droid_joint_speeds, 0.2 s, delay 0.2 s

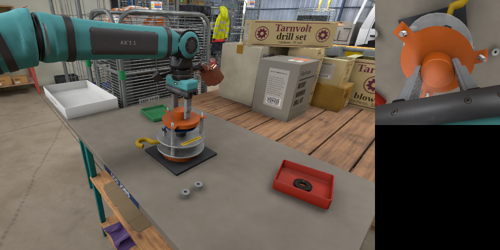R joints 0 5 89 0 86 1, 712 4 166, 0 0 -100, 1 100 0, 52. Base. Camera 260 -521 454, 61 66 -43, 74 -67 2

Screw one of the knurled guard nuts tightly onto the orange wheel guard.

[0.00, 0.00, -0.02, 0.00, 0.02, 0.00, 0.32, 0.000, 0.000, 0.00]
